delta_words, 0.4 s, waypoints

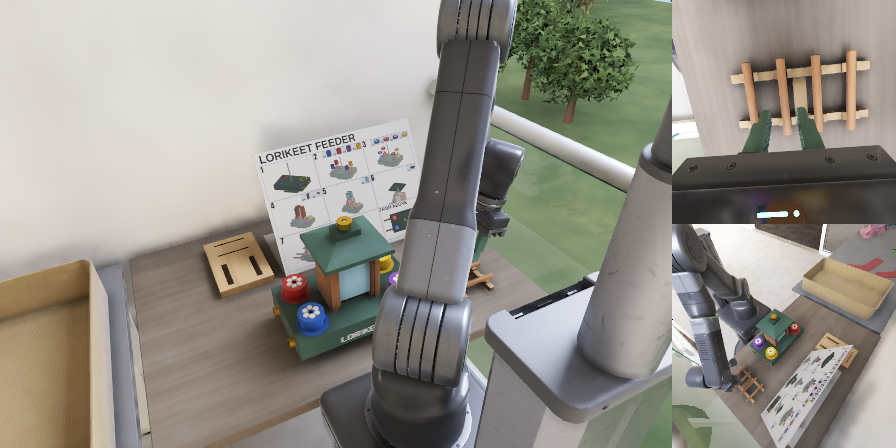R 266 671 830, -23 97 -9, -38 0 93, 30. Base. Camera 738, -3 57 82, 100 6 0

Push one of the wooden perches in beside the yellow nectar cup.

R left 4 down 43 ccw 1
